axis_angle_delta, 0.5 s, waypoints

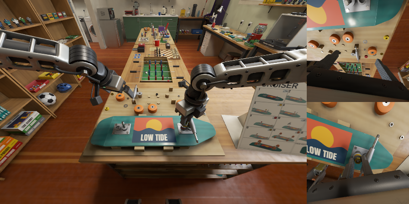R 372 -138 105, 0 0 -100, 52 -85 0, 23. L 479 151 170, 45 -15 -88, 31 95 0, 110. Base. Head 0 45. Camera 121 0 469, 71 0 -71, 0 -100 0

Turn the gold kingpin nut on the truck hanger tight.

right position: 0.0 -0.1 0.0; rotation: 0.00 0.00 1.00 66.8
left position: 0.0 0.0 0.0
base: 0.0 0.0 0.0
head: -0.1 -0.1
